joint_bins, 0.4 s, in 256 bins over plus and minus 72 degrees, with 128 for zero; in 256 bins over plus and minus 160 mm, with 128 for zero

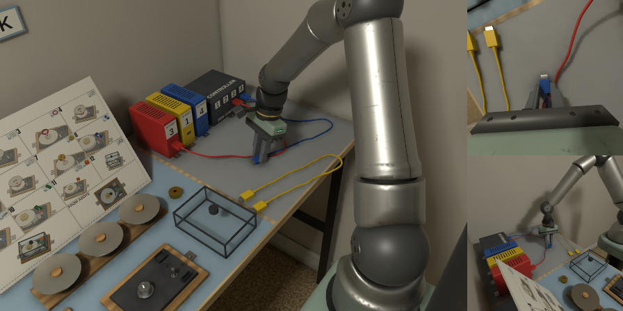R joints 49 33 19 109 2 43 -106, 461 -227 20, 6 20 -98, 95 -30 0, 20. Torso joints 438. Base. Camera -43 452 725, 51 -58 -64, -78 -63 -5

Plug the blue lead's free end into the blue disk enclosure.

120 123 121 121 138 131 162 0 128 128 128 128
